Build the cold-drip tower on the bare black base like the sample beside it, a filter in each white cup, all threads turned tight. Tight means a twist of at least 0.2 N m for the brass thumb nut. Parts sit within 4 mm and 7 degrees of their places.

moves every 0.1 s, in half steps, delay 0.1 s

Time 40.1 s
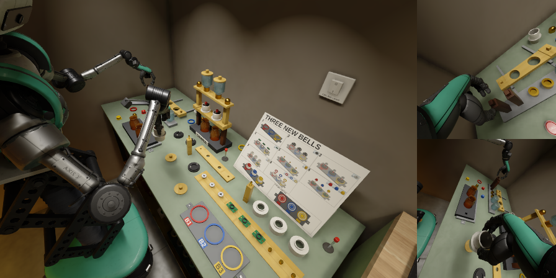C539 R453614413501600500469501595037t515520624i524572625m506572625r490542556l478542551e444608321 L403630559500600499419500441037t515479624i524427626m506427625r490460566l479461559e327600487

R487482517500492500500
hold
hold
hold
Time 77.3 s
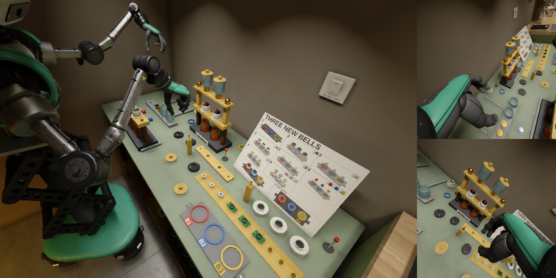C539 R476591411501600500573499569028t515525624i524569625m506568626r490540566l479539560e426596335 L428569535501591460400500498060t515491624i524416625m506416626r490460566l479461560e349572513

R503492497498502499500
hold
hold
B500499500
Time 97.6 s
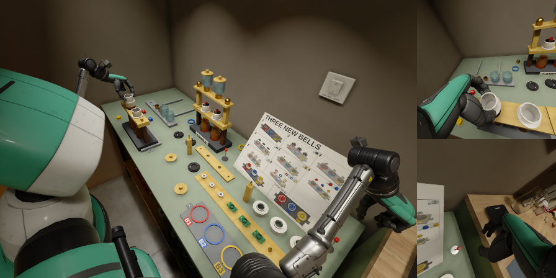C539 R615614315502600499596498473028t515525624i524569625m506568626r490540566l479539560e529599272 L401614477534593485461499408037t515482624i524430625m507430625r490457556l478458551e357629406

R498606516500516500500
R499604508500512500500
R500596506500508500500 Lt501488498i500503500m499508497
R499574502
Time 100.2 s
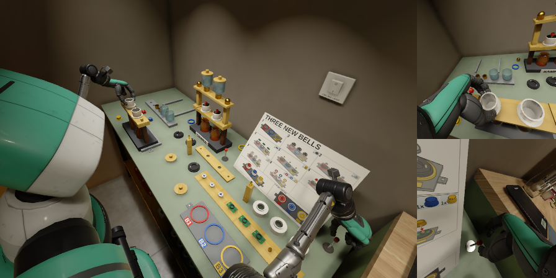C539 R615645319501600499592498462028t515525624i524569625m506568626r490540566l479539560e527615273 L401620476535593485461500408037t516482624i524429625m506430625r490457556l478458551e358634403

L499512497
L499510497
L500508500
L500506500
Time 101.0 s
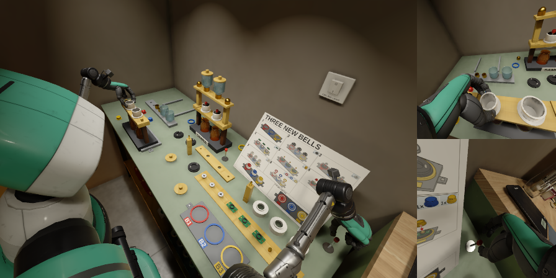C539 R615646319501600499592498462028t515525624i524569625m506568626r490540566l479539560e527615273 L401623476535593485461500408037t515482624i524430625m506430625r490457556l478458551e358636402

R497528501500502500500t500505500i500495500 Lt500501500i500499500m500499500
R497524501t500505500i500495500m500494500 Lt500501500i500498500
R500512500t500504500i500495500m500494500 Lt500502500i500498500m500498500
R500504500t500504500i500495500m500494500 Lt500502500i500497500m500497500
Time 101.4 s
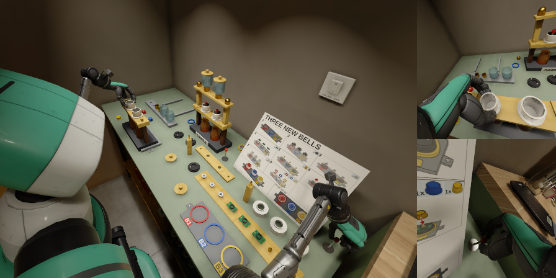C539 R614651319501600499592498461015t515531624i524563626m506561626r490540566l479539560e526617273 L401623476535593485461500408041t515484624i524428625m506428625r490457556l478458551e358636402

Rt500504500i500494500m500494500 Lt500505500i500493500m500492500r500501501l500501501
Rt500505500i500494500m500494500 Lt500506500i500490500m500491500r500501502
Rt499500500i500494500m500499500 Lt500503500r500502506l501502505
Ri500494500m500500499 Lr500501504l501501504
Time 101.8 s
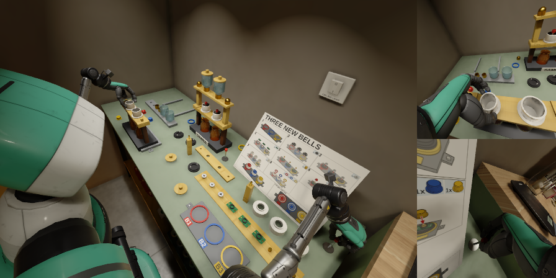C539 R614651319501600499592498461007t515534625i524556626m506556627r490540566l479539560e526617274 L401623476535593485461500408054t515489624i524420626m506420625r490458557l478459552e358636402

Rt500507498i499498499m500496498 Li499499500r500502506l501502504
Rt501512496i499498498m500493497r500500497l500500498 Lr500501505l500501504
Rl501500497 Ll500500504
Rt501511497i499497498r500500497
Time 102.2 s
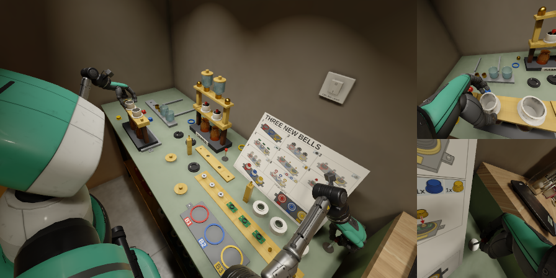C539 R614651319501600499592498461006t515534624i524555626m507556626r490540565l479539559e526617274 L401623476535593485461500408056t515489624i524418626m506418625r490460564l479462558e358636402

R500496500t500509498r500500497l501500497 L500496500r500500501
R500480500r500500497 L500482500
R500460500500498500500 L501464498
R498434499500486500500t500510497r500500497l500500498 L505448491
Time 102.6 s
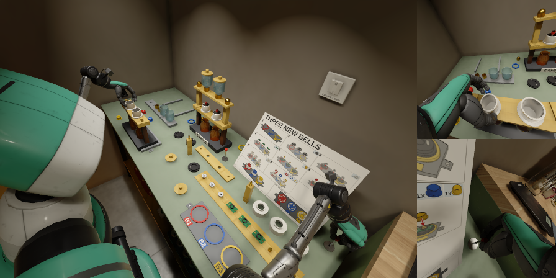C539 R614649319501600498592498461006t516534625i524555625m507555626r490540561l479539555e526616274 L401621476535593485461500408056t515489624i523418626m506418625r490460566l478461560e358635403

R498414499502474501500 L514442480t500497500i500503500m501503500
R498410499502468501500e509468476 L531450458500502500500t500492500i500508500m501508500
R497418501500466500500m499495498r500501498l500501498 L548468441501506503500t500488500i500512500m500512500e482488495
R497428501500464500500 L564488428502512505500t500489500i500511500m500511500e480498490
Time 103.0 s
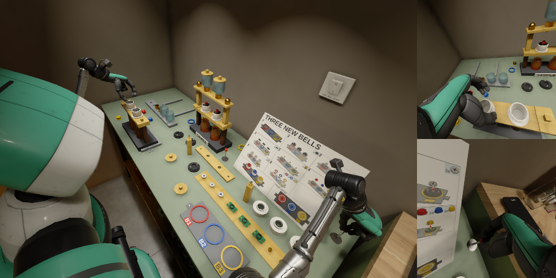C539 R614632319501600499598499479005t515535625i524556625m507554626r490540559l479539554e528611270 L406610470534593485460500408046t515484625i523423626m507423625r490460566l478461560e358630406

R497434501500464500500 L575504421503516508500t500497499i500502499m500502499
R497438503500464500500 L584514425503518508500t500501500i500502500m500502500
R494442504500466500500t501509497i499495498m500496498r499501499l500501499 L589518429503520508500t500501500
R492448505502468501500 L589522433505524508500t500496500i500504500m500503500
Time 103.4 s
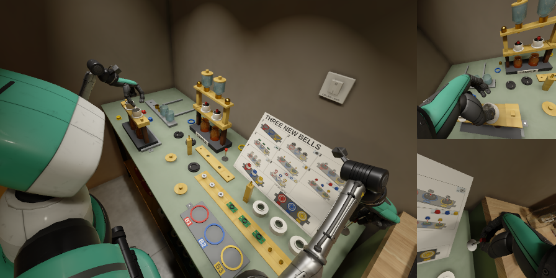C539 R613618320502600499600499505005t515535625i524556625m506554626r490541557l479540552e529606267 L422612454526595484450500414034t515479624i523429625m506430625r490460566l478461560e356631404

R487454506502470501500 L591522436507526509500t500498500i500502500m500501500
R481466510500472500500i499495499r500502499l500501500 L594522437507526509500t500498500m500501500
R473478513500474500500 L596522438509528510500t501494499i500503499m500503499r500500499l501500499
R465478519500472500500 L598524439511530511500t500499500i500501500m500501500r500500501l501500500
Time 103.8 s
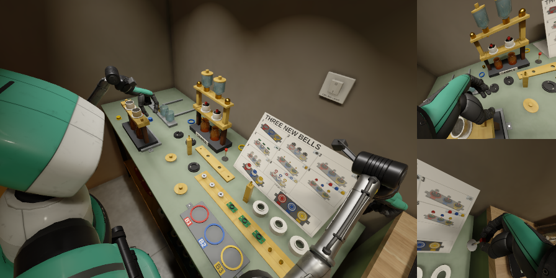C539 R610610321502600499596499527005t515535624i524556626m506554625r490542556l478541551e530603266 L441617440516598485435499424029t515476624i523432625m506432625r490460566l478461560e357627407

R457470522500468500500 L597524441511530511500i500499500m500499500e526450533
R452462525500466500500 L596524444512532509500r500500501e556478532
R450460526502466501500 L599524448512532507500t500501500i500499500e585510530
R444462528501466503500t501511497i499494498 L604526452514532508500
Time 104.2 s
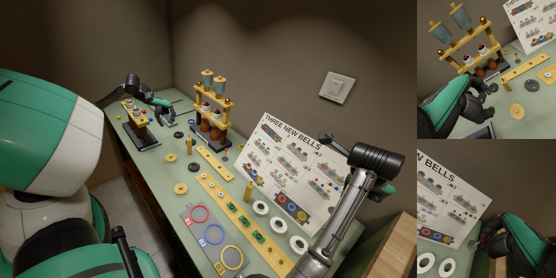C539 R601603326502600499587498549005t515535624i524556626m506554625r490543556l478542551e530603265 L460622428505600492419499441028t515475624i523431625m506432625r490460566l479461559e363618414

R443468527499470502500t501512496i498493497 L609524456515532506500
R451468522500478500500t501513496m499495498 L609520460515530506500
R466474515500484500500l500500499 L610520465513528505500
R483484506t501511497i499494498m500496498 L610518475514526503500
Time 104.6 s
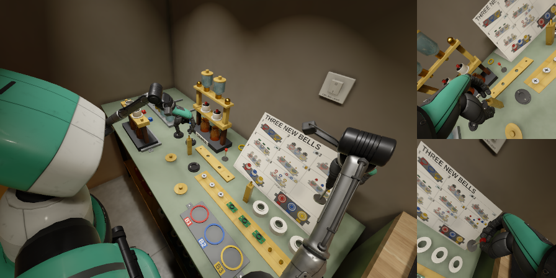C539 R590596332502600499576499565004t515535624i524556625m506554626r490543556l478542551e530603265 L482627420498600501408499460028t515475624i523432625m506431625r490460566l479461560e386623417

Rt501509498m500497499 L612518487515526501500
Rl501500500 L613516500513524501500
L614514509511520500500
R500498500t501509497 L611520517511518500500
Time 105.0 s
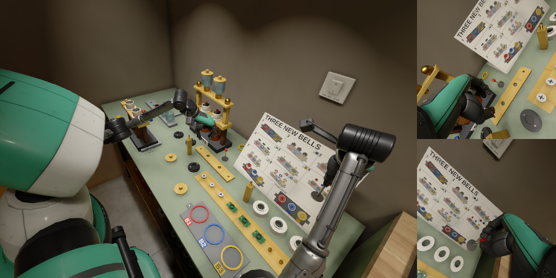C539 R589595332502600499575499566005t515535625i524556626m506554626r490543556l478542551e530602266 L506630418497599510403499478028t515475624i523432625m506431625r490460566l479461560e408624415

L604528520511518500500
L587544520509512499500
L566556517505506498500
L541556511
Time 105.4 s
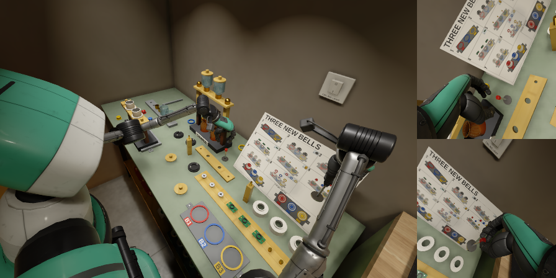C539 R589595332502600499575499566005t515535624i524556626m506554626r490543556l478542551e530602266 L526638421497599516401499488028t515475624i523432625m506431625r490460566l479461560e424621409

L519546505
L506526502
hold
L499500502
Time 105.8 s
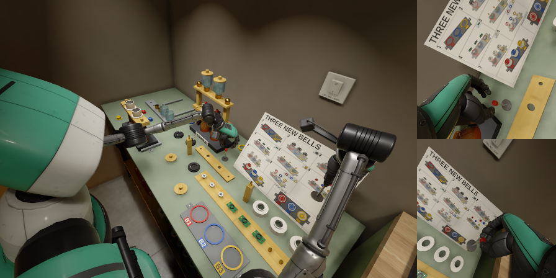C539 R589595332502600499575499566005t515535624i524556626m506554626r490543556l478542551e530602266 L531646422498599517401500488028t515475624i523432625m506431625r490460566l479461560e427623406

hold
L499502502t500498500i500502500m500503500
L498512499t500496500i500504500m500505500
L498524499t500496500i500504500
L498528499t500496500i500504500m500505500
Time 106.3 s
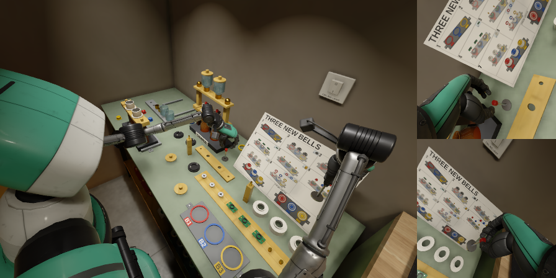C539 R589595332502600499575499566005t515535624i524556626m506554626r490543556l478542551e530602266 L531647422498599517401500488025t515473624i523433625m506434625r490460566l479461560e427624406

L497526501t500497500i500504500m500505500
L497516501t500497500i500504500m500505500
L498504499t500497500i500505500m500505500
Lt500497500i500505500m500505500
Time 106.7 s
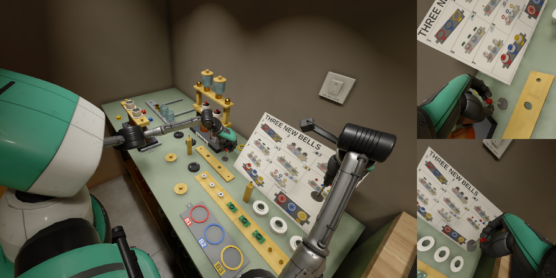C539 R589595332502600499575499566005t515535624i524556626m506554626r490543556l478542551e530602266 L530652423498599517401500488015t515469624i523438625m506440625r490460566l479461560e426626406

Lt500496500i500505500m500505500
Li500505500m500505500
Lt500501500i500502500m500503500
Lt500496499i500502499m500502499r500500499
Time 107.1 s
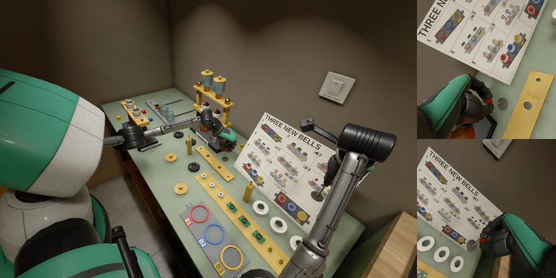C539 R589595332502600499575499566005t515535624i524556626m506554626r490543556l478542551e530602266 L530652422498599517401500488008t515467625i524443626m506445626r490460566l479461560e426626406

Lt501491497i499503498m500503498r500500497l500500498
Lt501487496i499504498m499504497
Lr500500497l500500497
L500496500i499506499m499505498r500500497
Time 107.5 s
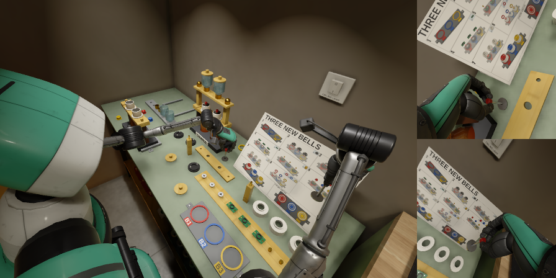C539 R589595332502600499575499566005t515535624i524556626m506554626r490543556l478542551e530602266 L530652422498599517401500488006t516466624i524444625m506446625r490460564l479461558e426626406

L500478500i499506498r500500497l501500498
L500456500r500500497l501499498
L496426499i498507497r500500497l501499498
L493404497e511454511
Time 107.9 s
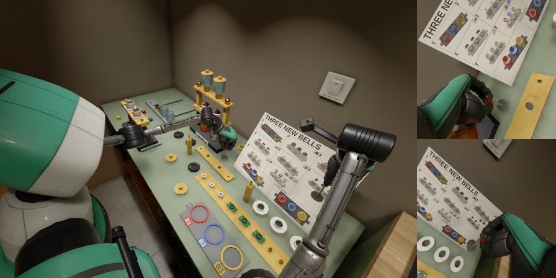C539 R589595333502600499575499566005t515535624i524556626m506554626r490543556l478542551e530602266 L530648423498599517401500488004t516465624i524443626m505447625r490460561l479460555e426624406

L487392495500498500500t500490497r500499497l500500498
L479392492500496500500
L470396489499496502500l500500498
L459400489499496502500
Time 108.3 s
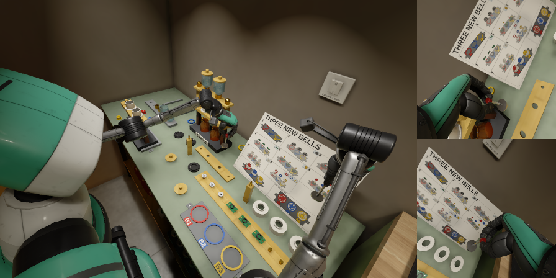C539 R588595332502600499575499566005t515535624i524556626m506554626r490543556l478542551e530602266 L527627421498598517401500487004t516465624i524443625m505447625r491459558l479460553e428615408

L442410482500494500500r499499499l500499499
L428424477500494500500
L412444473500494500500
L402464471497494501500r500499499l500499499
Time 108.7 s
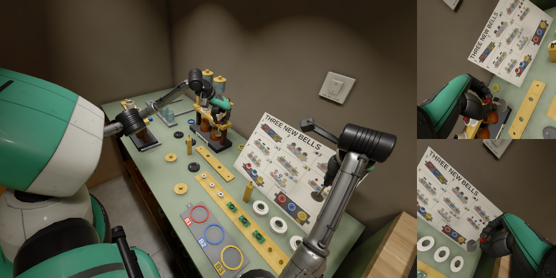C539 R589595332502600499575499566005t515535624i524556626m506554626r490543556l478542551e530602266 L516608418497598518401500483004t516465624i524443625m505447625r490459557l479459552e425610412

L396480475497492501500e434508526
L394490481499492502500e414490534
L392492491499492502500e395476535
L390492501497492501500e394480526
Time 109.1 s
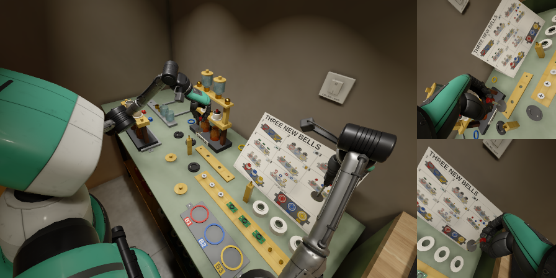C539 R589595332502600499575499566005t515535624i524556626m506554626r490543556l478542551e530602266 L494602413497598518402501478004t515464624i524443625m505448625r490458556l478458551e411610418

L392492515497492501500e396490514
L394494526499494502500
L397492540499494502500
L400494550497492501500
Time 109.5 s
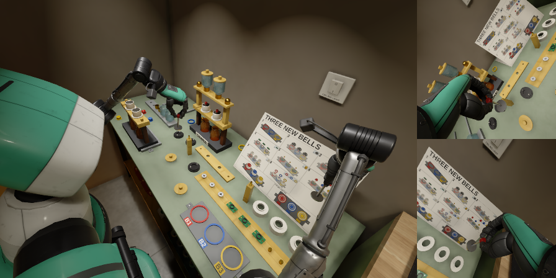C539 R589595332502600499575499566005t515535624i524556626m506554626r490543556l478542551e530602266 L472601416496598517404501473004t515464624i524443625m505448625r490458556l478458551e388607421

L405494558499492502500
L410494562499494502500
L420492557499496502500i498508497m501502498r500499500
L433490552502496501500e380390433
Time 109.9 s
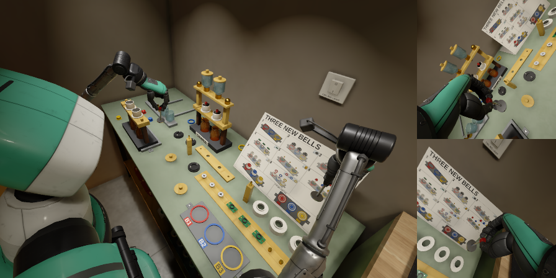C539 R589595333502600499575499566005t515535624i524556626m506554626r490543556l478542551e530602266 L451600427495599516405500468004t515464624i524443625m505448625r490458556l478458551e363602417

L438490551502496501500e396380420
L428490560500496500500
L418488569500494500500
L415490577
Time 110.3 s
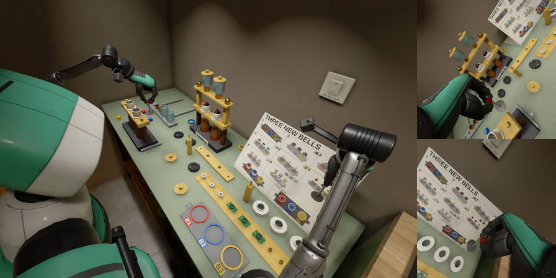C539 R589595332502600499575499566005t515535624i524556626m506554626r490543556l478542551e530602266 L437598439494599516406500465004t515464624i523443625m506447624r490457556l478458551e342581402

L417490578500496500500m500502500
L420488576
Rt502509498i498493498m500497499 L423488578
L427490579
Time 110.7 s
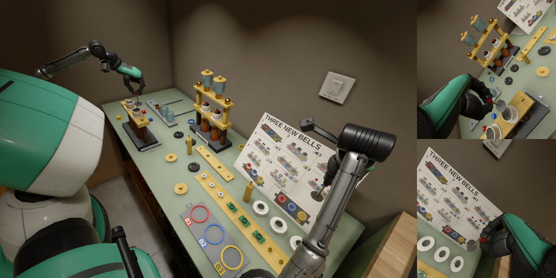C539 R589595333502600499575499566005t515535624i524556626m506554626r490543556l478542551e530602266 L420596455494599515407500463004t515464624i523443625m506447625r490457556l478458551e336578395

L430498576
L440512567
L455526551
L472534530
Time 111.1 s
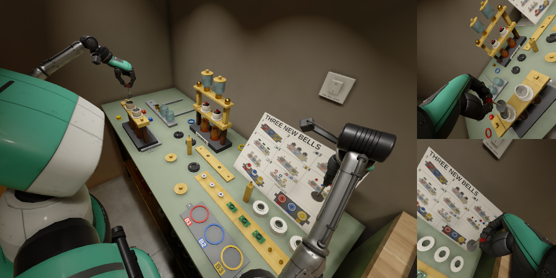C539 R589595333502600499575499566005t516535625i524556626m506554626r490543556l478542551e530602266 L405596471494599515407500463004t515464624i523443625m506447625r490457556l478458551e337580397

L486530514
L496516505
L500504500502500501500
hold
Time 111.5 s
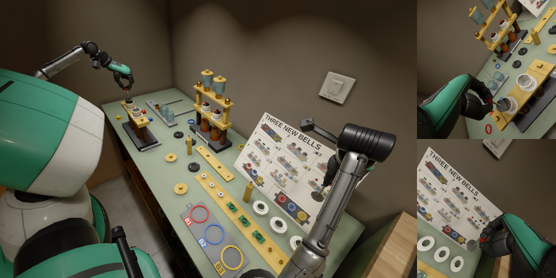C539 R589595332502600499575499566005t516535625i524556626m506554626r490543556l478542551e530602266 L401602476494599515407500463004t515464624i523443625m506447625r490457556l478458551e337580397

hold
hold
L498500499497500497500
L498502499493500491500
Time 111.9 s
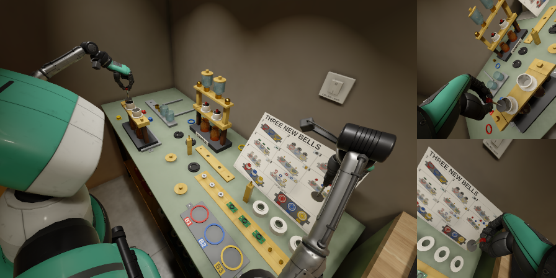C539 R589595332502600499575499566005t516535625i524556626m506554626r490543556l478542551e530602266 L401602476494599516407500463004t515464624i523443625m506447625r490457556l478458551e336580396

L496502500490500488500
L494504500488500487500
L496504500489500489500
L497502501492500493500
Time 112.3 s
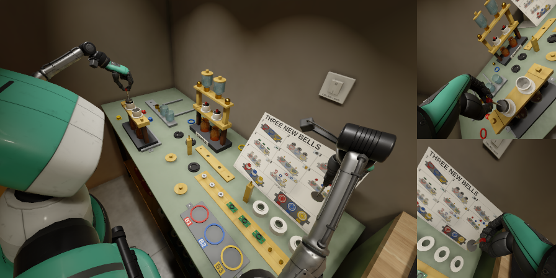C539 R589595332502600499575499566005t516535625i524556626m506554626r490543556l478542551e530602266 L401603475502600508407505463004t515464624i523443625m506447625r490457556l478458551e336581397

L498500499497500497500
Lt502491498i498509497
hold
hold
